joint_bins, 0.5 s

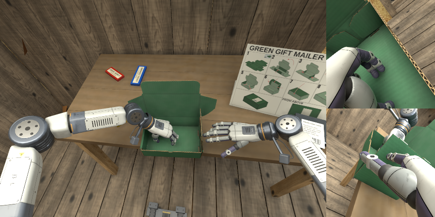R joints 71 74 -74 88 143 -73 -82, 490 -320 875, 3 38 -93, 9 92 38, 44, tips 76 78 92, 26 131 110, 5 143 111, -17 120 114, -39 114 93. L joints 97 17 -110 84 124 -42 -41, 527 -68 817, 0 0 -100, 3 100 0, 52, tips 14 -14 124, 23 -83 125, 6 -78 124, -9 -41 63, -21 -39 57. Torso joints 566. Base. Camera 181 -159 1533, 59 13 -80, 8 -99 -10

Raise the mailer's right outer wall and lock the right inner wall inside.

128 128 128 128 128 128 128 254 87 81 139 127 117 133 128 105 134 132 91 91 139 88 97 128 128 128 128 128 128 128 130 128 128 128 128 128 128 128 128 128 128 128 128 128 128 128 128 128 128 128
